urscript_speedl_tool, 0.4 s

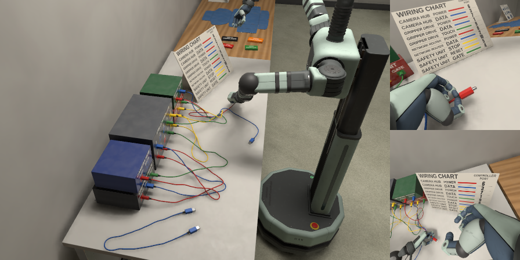R 223 711 1682, -10 53 -84, -55 68 49, 14, tips 14 20 91, 14 58 91, 6 36 62, -8 34 55. L 218 1038 1461, 31 84 44, 82 -1 -57, 0, tips 14 -30 90, 16 -44 91, 5 -38 53, -8 -36 47. Base. Camera 1867, -1 65 76, 100 1 0

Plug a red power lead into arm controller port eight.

speedl(in_tool([0.000, 0.000, 0.000, 0.00, 0.00, 0.00]), a=5) # right
rq_move(209) # right
set_thumb([0.000, 0.000, 0.000]) # right
set_index([0.000, 0.000, 0.000]) # right
set_middle([0.000, 0.000, 0.000]) # right
set_ring([0.000, 0.000, 0.000]) # right
speedl(in_tool([0.075, 0.002, 0.048, -0.03, 0.04, 0.04]), a=5) # left
rq_move(255) # left
set_thumb([0.000, 0.000, 0.000]) # left
set_index([0.000, 0.000, 0.000]) # left
set_middle([0.000, 0.000, 0.000]) # left
set_ring([0.000, 0.000, 0.000]) # left
set_base([0.000, 0.000, 0.000])
